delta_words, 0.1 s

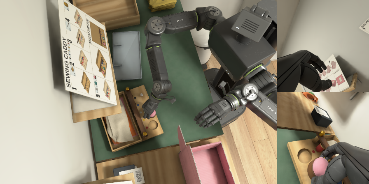R 8 1380 408, 0 100 1, -66 1 -75, 43, tips 13 9 104, 20 65 106, 5 65 105, -9 36 47, -18 35 42. L 179 968 259, -71 54 -45, 46 84 29, 26, tips 13 -20 104, 18 -59 105, 4 -59 105, -11 -60 102, -23 -61 92. Base. Camera 1458, -4 93 36, 100 4 0

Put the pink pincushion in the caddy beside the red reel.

R right 7 down 15 near 40 ccw 4 close 15t501518497i499491499m500491498r500500500l500500500 L right 0 tipaway 0 close 1t500500500i500500500m500500500r500501499l500500500 B500500500
